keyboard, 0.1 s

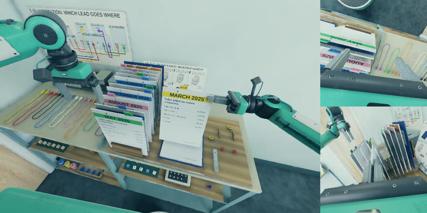R 201 355 406, -97 0 24, 23 26 94, 4. L -260 300 345, 0 100 0, -99 0 16, 110. Base. Camera 678, 0 70 71, 100 0 0

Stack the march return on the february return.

R> d7 f3 w13 k4 j1 x4
